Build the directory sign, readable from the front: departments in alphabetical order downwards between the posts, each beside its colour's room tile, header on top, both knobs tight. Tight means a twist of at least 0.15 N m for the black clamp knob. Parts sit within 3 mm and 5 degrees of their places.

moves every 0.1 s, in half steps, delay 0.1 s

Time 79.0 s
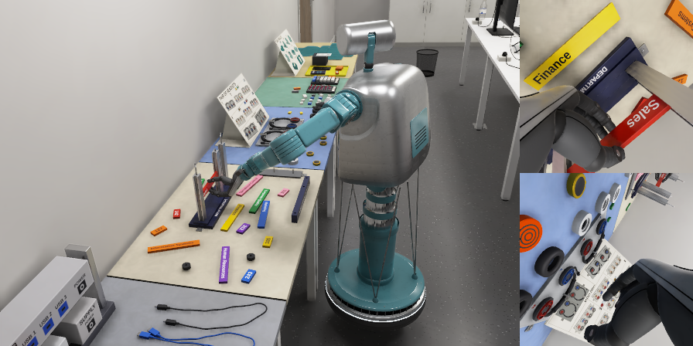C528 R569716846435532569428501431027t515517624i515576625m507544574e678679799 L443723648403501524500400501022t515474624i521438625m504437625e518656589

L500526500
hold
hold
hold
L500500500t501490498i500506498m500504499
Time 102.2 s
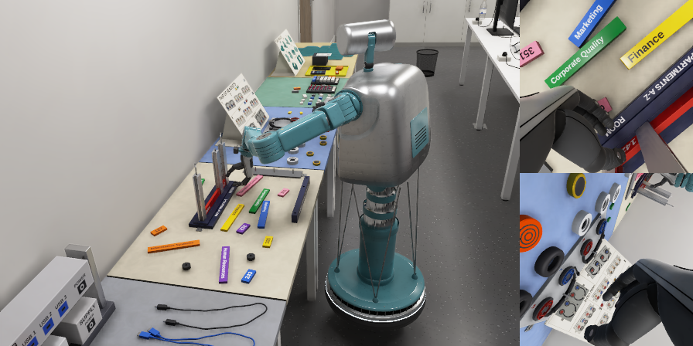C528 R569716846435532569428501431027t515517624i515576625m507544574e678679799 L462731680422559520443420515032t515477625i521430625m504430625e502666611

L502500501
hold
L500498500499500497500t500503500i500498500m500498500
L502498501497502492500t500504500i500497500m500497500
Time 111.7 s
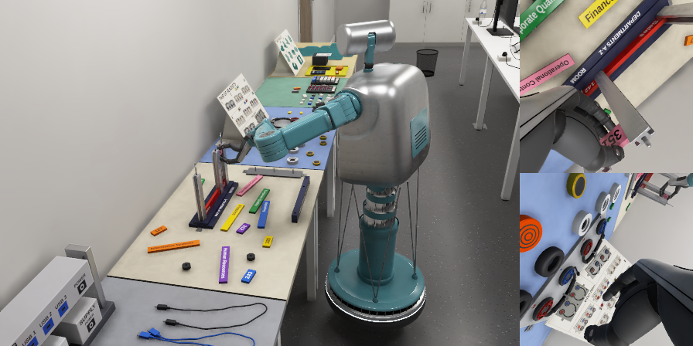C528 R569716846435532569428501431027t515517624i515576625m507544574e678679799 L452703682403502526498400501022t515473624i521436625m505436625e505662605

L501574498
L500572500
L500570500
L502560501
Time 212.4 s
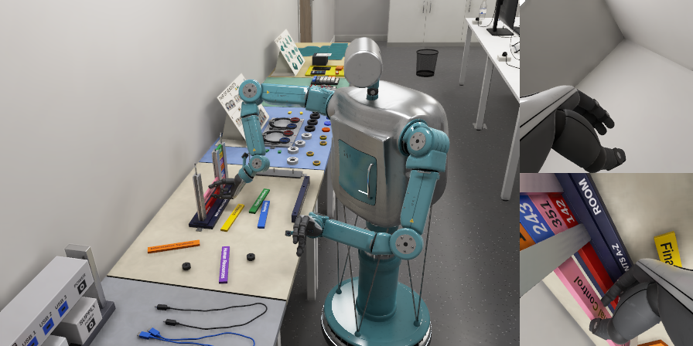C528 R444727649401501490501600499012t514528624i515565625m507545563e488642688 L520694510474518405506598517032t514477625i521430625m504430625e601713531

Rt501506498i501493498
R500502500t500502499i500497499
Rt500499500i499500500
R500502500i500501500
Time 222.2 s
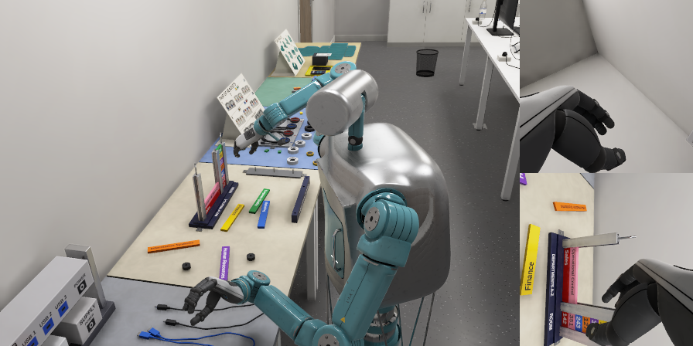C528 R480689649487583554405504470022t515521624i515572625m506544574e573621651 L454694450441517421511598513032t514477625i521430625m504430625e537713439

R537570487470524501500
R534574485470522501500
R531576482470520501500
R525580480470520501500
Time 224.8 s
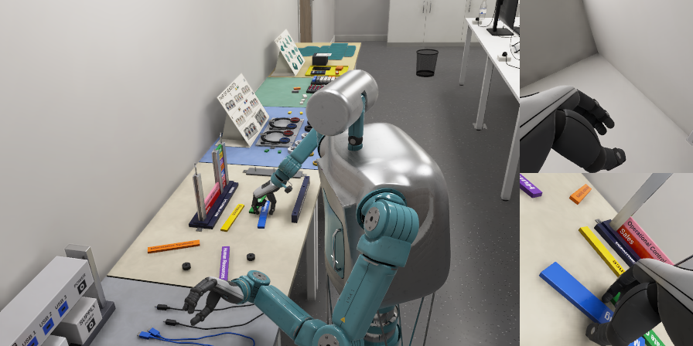C528 R494746635499600500401499513022t515521624i515572625m506544574e570653658 L454694450441517421511598513032t514477625i521430625m504430625e537713439

Rt500505500i500496500
Rt500504500i500496500
Rt500504500i500496500
Rt500504500i500496500
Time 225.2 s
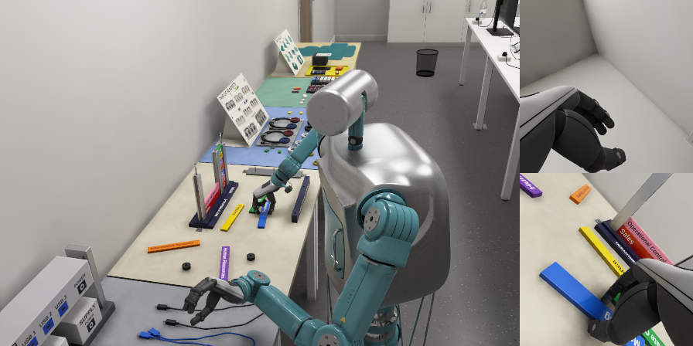C528 R494746635499600500401499513015t515526624i515568625m506544574e570653658 L454694450441517421511598513032t514477625i521430625m504430625e537713439

Rt500501500i500499500
Rt501507498i501493498m500500498
Rt501514496i502486496m500500497
Rt502519494i503482494m500500497
R500496500m500500497
R500486500i503482494m500500497
R500476500m500500497
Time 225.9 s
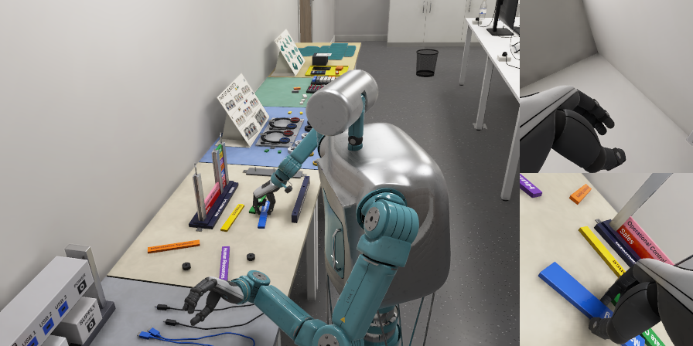C528 R494746635499600500401499513011t515529624i516565625m506544571e570653658 L454694450441517421511598513032t514477625i521430625m504430625e537713439

R500468500m500500497
R500468500
R500472500m500500497
R501480498
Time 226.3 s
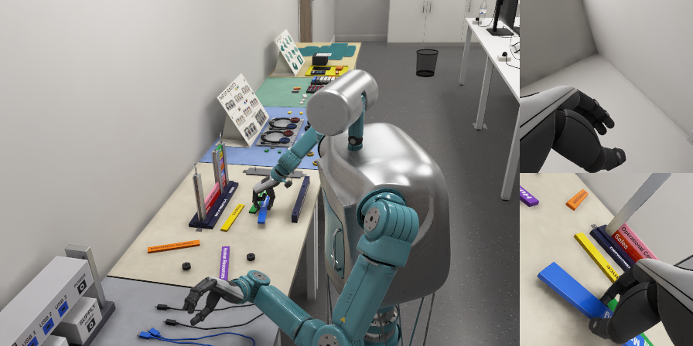C528 R494740635499600500401499513011t515529624i516565625m506544567e572649657 L454694450441517421511598513032t514477625i521430625m504430625e537713439

Rt502518495m500500497
hold
hold
R495494502507494498500m500501498
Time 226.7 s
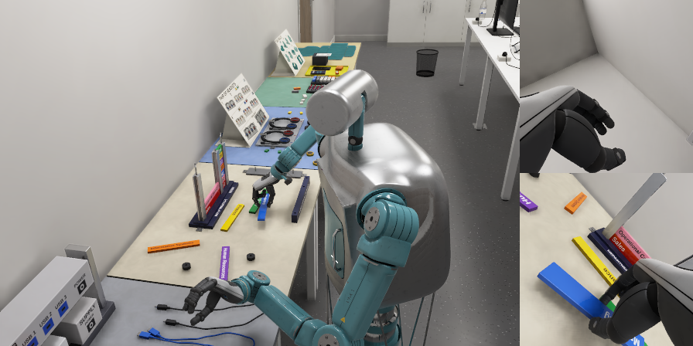C528 R494737635499600500401499513011t515529624i516565625m507544564e573647657 L454694450441517421511598513032t514477625i521430625m504430625e537713439

R488488502515486500500
R485484500522480500500
R483480500526476500500
R481478499527474498500
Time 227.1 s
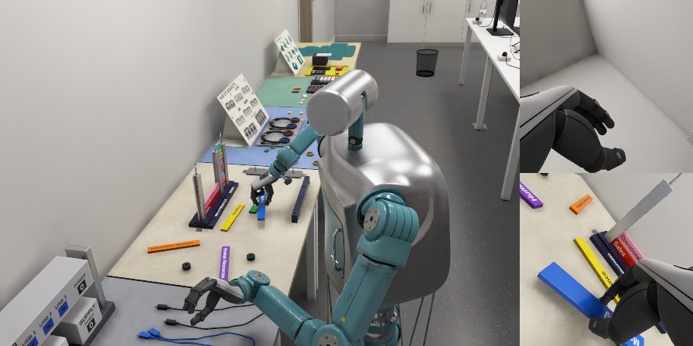C528 R492735636499600510400498505011t515529624i516565625m507545562e571646657 L454694450441517421511598513032t514477625i521430625m504430625e537713439

R480478501527474496500
R480480501529474497500
R482480502529474498500
R482480502527474498500
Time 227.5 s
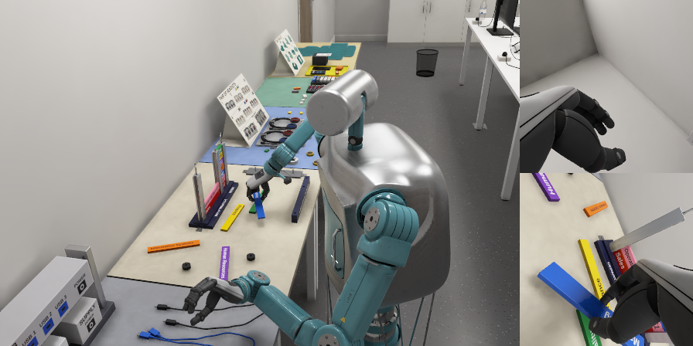C528 R488730637497596529401502485011t515529624i516565625m507545562e566644658 L454694450441517421511598513032t514477625i521430625m504430625e537713439

R482480502527474496500
R482480502527474496500
R482480502527474496500e487506501
R482480502527474496500e487506501
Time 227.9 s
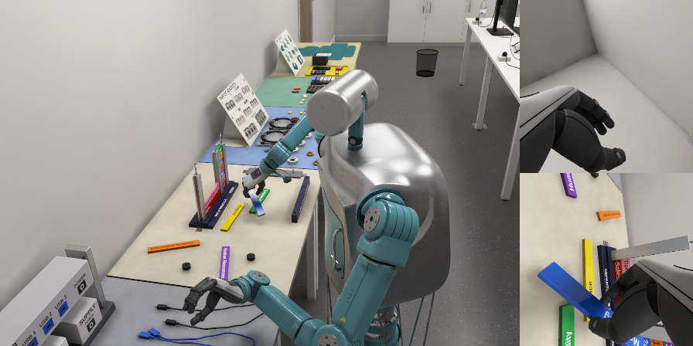C528 R484726638492588547406509467011t515529624i516565625m507545562e561643659 L454694450441517421511598513032t514477625i521430625m504430625e537713439

R482480502527474496500
R484480502528474494500
R484480502528474494500
R484482502527474496500
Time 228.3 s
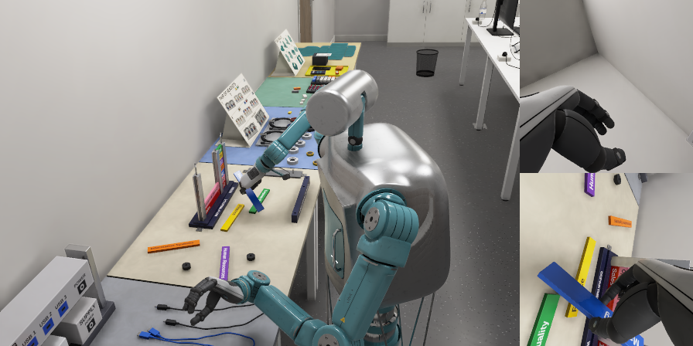C528 R480721639484577562414520453011t515529624i516565625m507545562e558643659 L454694450441517421511598513032t514477625i521430625m504430625e537713439

R483482504527474496500
R483482504526474495500
R483482504526474493500
R483480504528474494500
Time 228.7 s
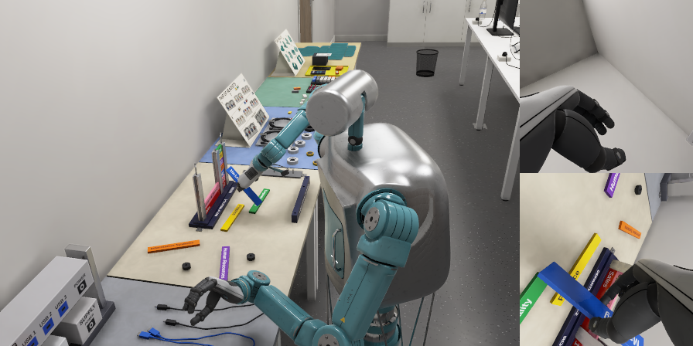C528 R476717640473564572426534442011t515529624i516565625m507545562e556643659 L454694450441517421511598513032t514477625i521430625m504430625e537713439

R483480504528474494500
R483482504528474494500
R483482504526474495500
R483482504526474495500
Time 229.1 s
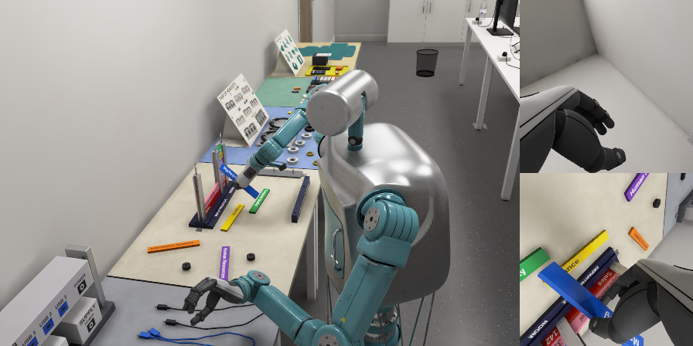C528 R472712641461550577439550438011t515529624i516565625m507545562e553643659 L454694450441517421511598513032t514477625i521430625m504430625e537713439

R485482505528474494500t503518494
R485480505528474494500
R484480507528474494500
R484480507526476493500
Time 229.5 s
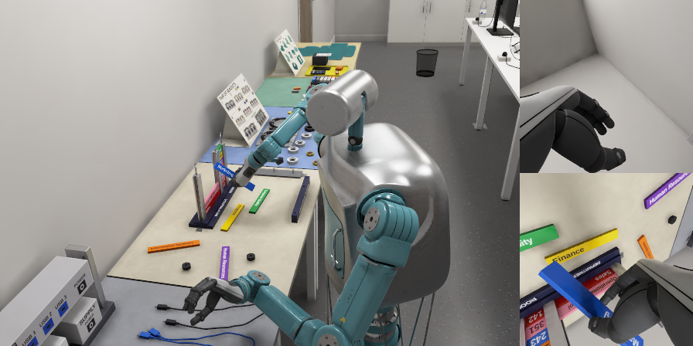C528 R468708642448536577454564439011t516529624i516565625m507545562e552642659 L454694450441517421511598513032t514477625i521430625m504430625e537713439

R483482506526476493500
R484482507526474493500
R484480507528474494500
R484480507528474494500
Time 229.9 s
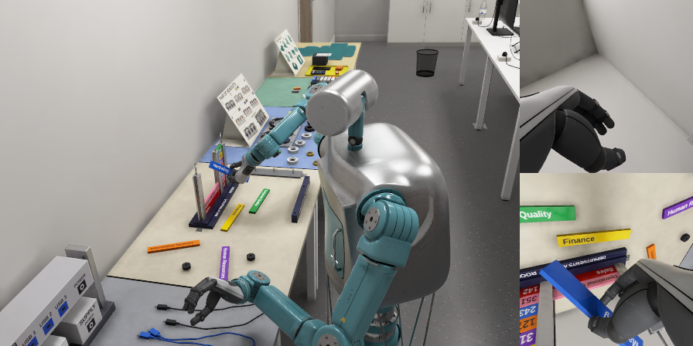C528 R464703643435524572469578446011t517529624i516565625m507545562e552641659 L454694450441517421511598513032t514477625i521430625m504430625e537713439

R484482509528474494500
R484480509526474495500e507500498
R484480509526474495500
R484480509528474494500
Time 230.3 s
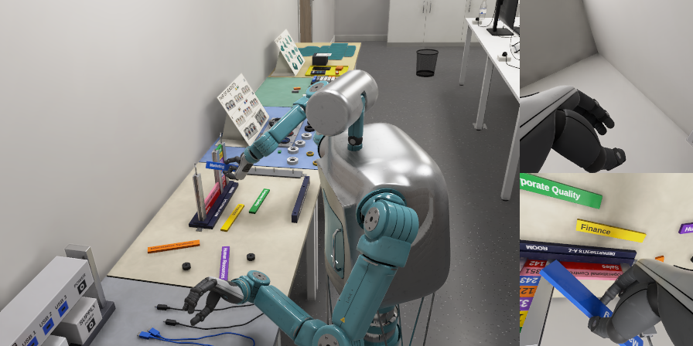C528 R460699644423514562482589458011t517529624i516565625m507545562e553640659 L454694450441517421511598513032t514477625i521430625m504430625e537713439

R484480509528474494500
R484480509526474493500
R481478510526474495500
R481478510527474496500
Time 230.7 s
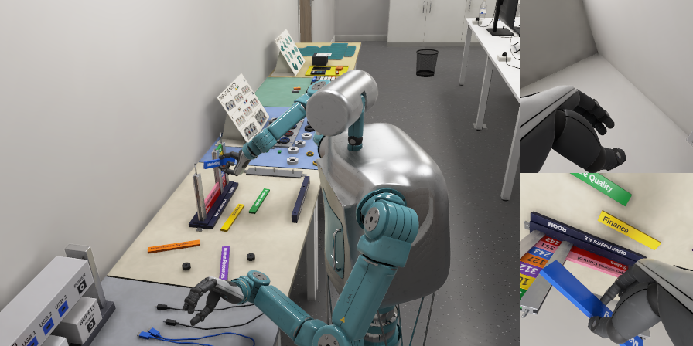C528 R456694646413506548493596474011t517529624i516565625m507545562e554638659 L454694450441517421511598513032t514477625i521430625m504430625e537713439

R484478509528474494500
R484480509526474493500
R479482509523476496500
R472494511516486498500
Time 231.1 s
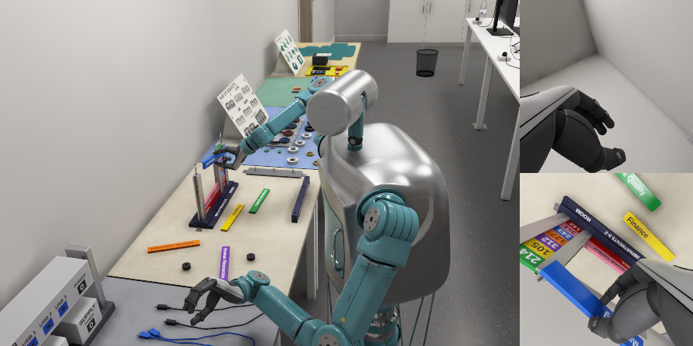C528 R452689647405502531500600493011t517529624i516565625m507545562e555635658 L454694450441517421511598513032t514477625i521430625m504430625e537713439

R468506511
R469510507500500500500
R476506506
R486502503
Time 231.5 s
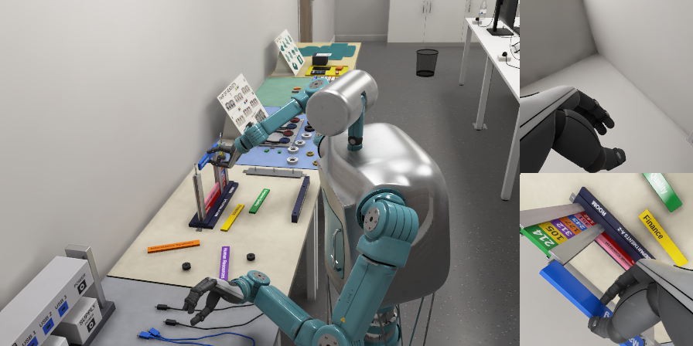C528 R445689649403501525501600500011t517529624i516565625m507545562e551637659 L454694450441517421511598513032t514477625i521430625m504430625e537713439

hold
hold
hold
R501502498
R499504497500498500500
